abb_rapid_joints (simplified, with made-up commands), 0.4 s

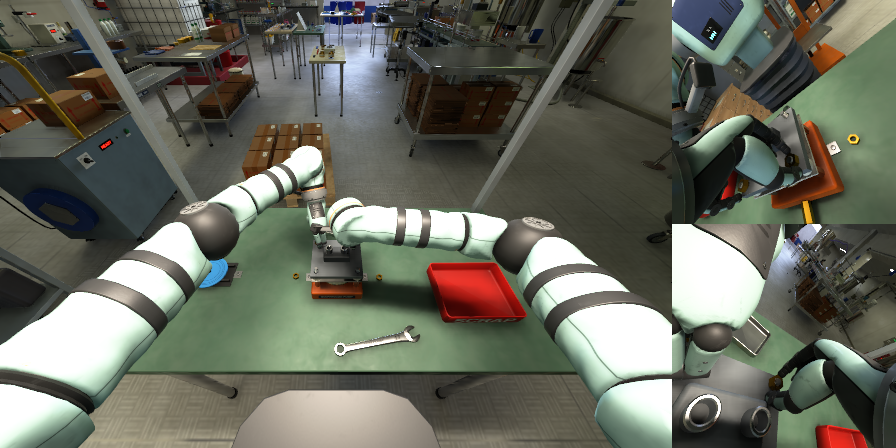R joints 73 31 -72 100 78 -121 145, 506 -56 121, 1 0 -100, 91 -41 1, 13, tips 13 21 105, 13 57 105, 5 37 62. L joints 82 14 -63 33 155 -136 -75, 506 50 121, -1 -1 -100, 95 31 -1, 12, tips 13 -22 104, 13 -57 106, 5 -36 62. Torso joints 291. Base. Head 0 42. Camera 118 0 600, 69 0 -73, 0 -100 0
T_ROB_R: MoveAbsJ [72.6,31.2,-71.7,99.6,78.2,-121.1,144.9], v10, fine, tool0;
T_ROB_R: g_MoveTo 13.0;
T_ROB_R: Set_thumb [12.7,21.3,104.6];
T_ROB_R: Set_index [13.0,56.9,105.1];
T_ROB_R: Set_middle [5.4,36.9,62.4];
T_ROB_L: MoveAbsJ [81.6,13.5,-63.2,32.6,155.2,-135.9,-74.8], v10, fine, tool0;
T_ROB_L: g_MoveTo 11.7;
T_ROB_L: Set_thumb [12.6,-22.1,104.3];
T_ROB_L: Set_index [12.8,-56.6,105.7];
T_ROB_L: Set_middle [5.4,-36.2,62.5];
Set_torso [290.8];
Set_base [0.0,0.0,0.0];
Set_head [0.0,42.0];

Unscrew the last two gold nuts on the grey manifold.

T_ROB_R: MoveAbsJ [72.6,31.0,-71.8,99.3,78.2,-121.1,144.7], v10, fine, tool0;
T_ROB_R: g_MoveTo 6.5;
T_ROB_R: Set_thumb [12.7,27.3,104.6];
T_ROB_R: Set_index [13.0,52.9,105.1];
T_ROB_R: Set_middle [5.3,37.1,62.4];
T_ROB_L: MoveAbsJ [81.7,13.4,-63.4,32.5,154.9,-135.8,-74.6], v10, fine, tool0;
T_ROB_L: g_MoveTo 5.5;
T_ROB_L: Set_thumb [12.6,-26.1,104.3];
T_ROB_L: Set_index [12.8,-49.6,104.7];
T_ROB_L: Set_middle [5.3,-36.2,62.1];
Set_base [0.1,0.0,0.0];
